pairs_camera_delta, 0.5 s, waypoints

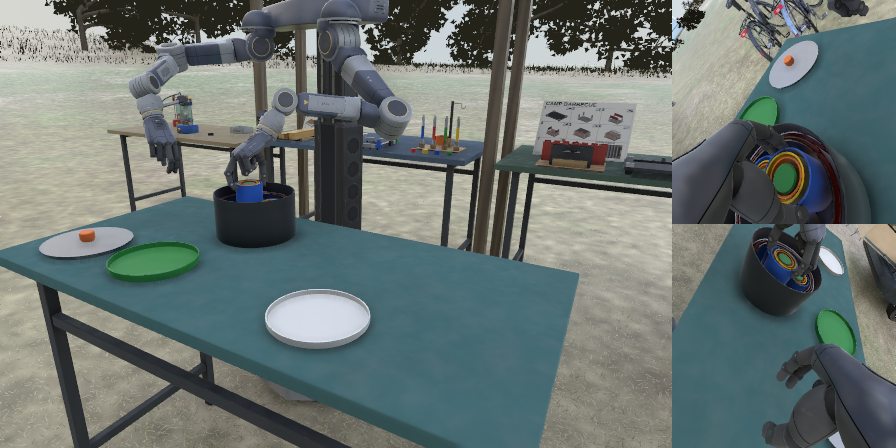R -501 -175 1366, -11 89 44, 61 41 -67, 49, tips 15 14 125, 24 78 126, 6 77 125, -10 40 66, -21 39 60. L -236 -110 1240, 3 96 28, 86 -17 48, 65, tips 15 -6 125, 23 -87 125, 6 -87 125, -10 -43 56, -22 -42 50. Base. Camera 426, 0 -95 -32

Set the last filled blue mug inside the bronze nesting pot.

R: position x=+0 y=+0 z=+0 grip=-18 thumb thumb_x=-1 thumb_y=+9 thumb_z=-1 index index_x=+0 index_y=-9 index_z=+0 middle middle_x=+0 middle_y=-7 middle_z=+0 ring ring_x=+0 ring_y=+0 ring_z=-1 little little_x=-1 little_y=+0 little_z=+0 | L: position x=+0 y=+41 z=+14 rotation rx=-0.1 ry=+0.0 rz=+0.0 grip=-14 thumb thumb_x=+1 thumb_y=-17 thumb_z=-1 index index_x=+0 index_y=+9 index_z=-1 middle middle_x=+0 middle_y=+8 middle_z=-1 ring ring_x=+0 ring_y=+0 ring_z=+0 little little_x=+1 little_y=+1 little_z=+1 | base forward=+0 left=+0 turn_left=+0.0
